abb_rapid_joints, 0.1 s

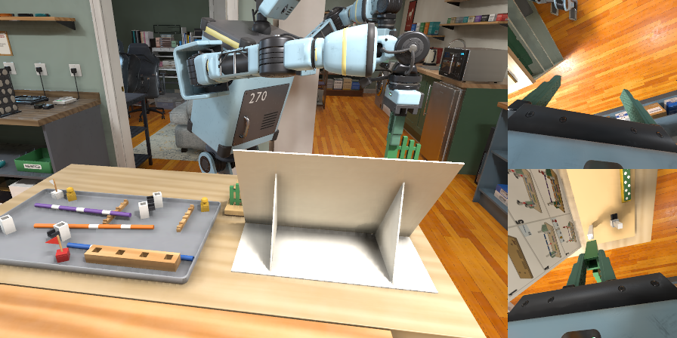R joints 119 8 -99 34 102 -95 -10, 656 -167 1099, 0 0 -100, -58 81 0, 22. L joints 19 119 18 109 124 -97 25, 347 430 1230, 0 0 -100, 0 100 0, 110. Torso joints 473. Base. Camera 918 -953 1339, -62 68 -40, 73 68 1
T_ROB_R: MoveAbsJ [118.9,8.2,-99.1,33.6,102.2,-95.0,-10.5], vmax, fine, tool0;
T_ROB_R: g_MoveTo 22.3;
T_ROB_L: MoveAbsJ [19.1,119.3,18.1,108.9,124.3,-96.9,25.4], vmax, fine, tool0;
T_ROB_L: g_MoveTo 110.0;
Set_torso [472.6];
Set_base [0.0,0.0,0.0];

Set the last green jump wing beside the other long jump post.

T_ROB_R: MoveAbsJ [119.0,11.7,-98.9,39.9,102.0,-94.2,-7.7], vmax, fine, tool0;
T_ROB_R: g_MoveTo 0.3;
